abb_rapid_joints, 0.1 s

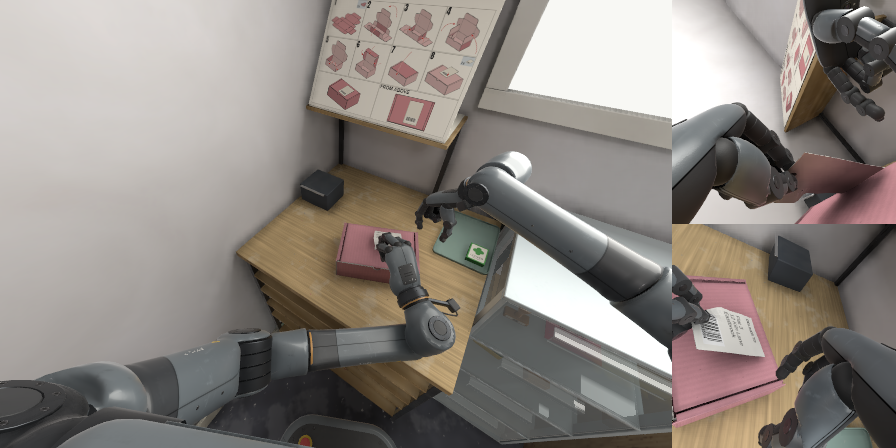R joints 42 57 -41 104 71 -69 9, 593 -182 889, -18 -4 -98, 77 62 -17, 33, tips 17 13 124, 27 80 125, 6 44 75, -13 41 67. L joints 31 0 -73 69 -67 -101 99, 530 -64 881, 78 40 -48, -44 -18 -88, 0, tips 16 -41 123, 24 -53 125, 6 -55 124, -14 -43 57. Torso joints 621. Base. Camera 129 11 1376, 68 9 -73, 13 -99 0
T_ROB_R: MoveAbsJ [42.0,57.3,-41.4,104.2,70.6,-69.0,9.1], vmax, fine, tool0;
T_ROB_R: g_MoveTo 32.6;
T_ROB_R: Set_thumb [16.5,12.8,123.7];
T_ROB_R: Set_index [26.6,80.1,125.2];
T_ROB_R: Set_middle [5.6,43.7,75.0];
T_ROB_R: Set_ring [-13.1,40.7,67.0];
T_ROB_L: MoveAbsJ [30.7,-0.3,-73.0,69.3,-67.4,-101.3,98.6], vmax, fine, tool0;
T_ROB_L: g_MoveTo 0.0;
T_ROB_L: Set_thumb [16.5,-41.4,123.2];
T_ROB_L: Set_index [24.0,-53.2,124.6];
T_ROB_L: Set_middle [5.6,-55.1,124.0];
T_ROB_L: Set_ring [-13.6,-43.0,56.7];
Set_torso [621.3];
Set_base [0.0,0.0,0.0];

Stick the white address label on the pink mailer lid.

T_ROB_R: MoveAbsJ [43.0,54.8,-43.1,103.7,68.2,-69.0,11.2], vmax, fine, tool0;
T_ROB_R: g_MoveTo 33.0;
T_ROB_R: Set_thumb [16.6,12.6,123.7];
T_ROB_R: Set_index [26.6,79.9,125.1];
T_ROB_R: Set_middle [5.6,43.7,75.4];
T_ROB_R: Set_ring [-13.2,40.7,67.1];
T_ROB_L: MoveAbsJ [29.2,-0.9,-73.9,66.8,-67.9,-101.3,101.4], vmax, fine, tool0;
T_ROB_L: Set_thumb [17.5,-47.2,121.3];
T_ROB_L: Set_index [24.1,-47.6,122.8];
T_ROB_L: Set_middle [5.6,-52.3,122.7];
T_ROB_L: Set_ring [-13.5,-43.0,56.7];
